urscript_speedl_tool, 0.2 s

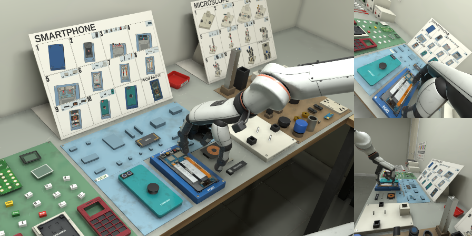R 140 679 816, 1 100 -1, -81 1 59, 53, tips 21 15 177, 21 118 178, 9 62 105, -14 57 94, -30 55 84. Base. Camera 740, 6 57 82, 99 -11 0

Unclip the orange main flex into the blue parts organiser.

speedl(in_tool([0.021, 0.011, 0.017, -0.03, 0.01, 0.70]), a=5)
rq_move(154)
set_thumb([0.000, 0.000, 0.000])
set_index([0.000, 0.000, 0.000])
set_middle([0.000, 0.000, 0.000])
set_ring([0.000, 0.000, 0.000])
set_little([0.000, 0.000, 0.000])
set_base([0.000, 0.000, 0.00])
